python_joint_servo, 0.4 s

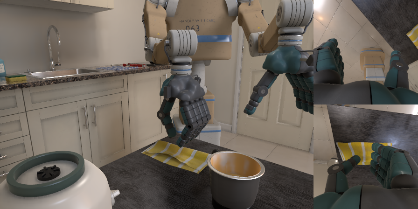R joints 49 6 54 10 -100 -40, 650 -184 837, 0 0 -100, 65 76 0, 33, tips 0 -31 180, 43 28 183, 14 28 183, -14 28 183, -43 28 183. L joints 54 2 59 8 -109 105, 648 125 911, 0 0 -100, 0 -100 0, 156, tips 0 97 180, 43 -93 183, 14 -93 183, -14 -93 183, -43 -93 183. Torso joints 551. Camera 1282 -277 1094, -97 3 -25, 4 100 -2
right.servo_j([0.850, 0.109, 0.945, 0.171, -1.738, -0.690])
right.gripper.move(0.033)
right.move_thumb(0.000, -0.031, 0.180)
right.move_index(0.043, 0.028, 0.183)
right.move_middle(0.014, 0.028, 0.183)
right.move_ring(-0.014, 0.028, 0.183)
right.move_little(-0.043, 0.028, 0.183)
left.servo_j([0.935, 0.035, 1.037, 0.141, -1.906, 1.836])
left.gripper.move(0.156)
left.move_thumb(0.000, 0.097, 0.180)
left.move_index(0.043, -0.093, 0.183)
left.move_middle(0.014, -0.093, 0.183)
left.move_ring(-0.014, -0.093, 0.183)
left.move_little(-0.043, -0.093, 0.183)
torso.move(0.551)

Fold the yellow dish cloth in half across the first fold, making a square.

right.servo_j([0.859, 0.104, 0.801, 0.173, -1.602, -0.735])
right.move_index(0.043, 0.028, 0.184)
right.move_middle(0.014, 0.029, 0.184)
right.move_ring(-0.014, 0.029, 0.184)
right.move_little(-0.043, 0.028, 0.184)
